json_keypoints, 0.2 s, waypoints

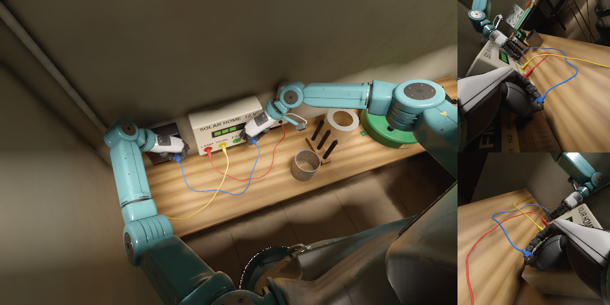R 525 43 125, 12 4 -99, -9 100 3, 10, tips 13 30 124, 22 55 125, 0 56 125. L 535 312 125, 11 -2 -99, 1 100 -2, 10, tips 15 -33 124, 21 -58 125, 3 -58 125. Base. Camera 118 229 821, 48 -11 -87, -27 -96 -3
{"right": {"points": [511.0, 38.5, 244.5, 526.5, 28.2, 125.0, 523.7, 58.4, 125.9], "thumb": [13.0, 30.2, 124.2], "index": [21.9, 55.0, 125.3], "middle": [0.4, 56.1, 125.0]}, "left": {"points": [521.5, 314.7, 244.6, 534.9, 326.9, 125.0, 534.6, 296.8, 125.7], "thumb": [15.1, -33.0, 124.1], "index": [21.1, -58.5, 125.4], "middle": [2.5, -57.7, 124.7]}, "base": [0.0, 0.0, 0.000]}

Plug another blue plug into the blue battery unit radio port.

{"right": {"points": [517.4, 39.8, 244.5, 532.7, 34.2, 125.2, 530.8, 54.7, 125.7], "thumb": [17.2, 68.9, 105.3], "index": [19.0, 28.6, 110.8], "middle": [4.5, 40.5, 116.2]}, "left": {"points": [527.5, 313.4, 244.1, 541.4, 320.5, 124.7, 541.2, 300.5, 125.1], "thumb": [14.6, -70.1, 105.1], "index": [19.4, -32.7, 112.4], "middle": [4.4, -43.6, 117.6]}}
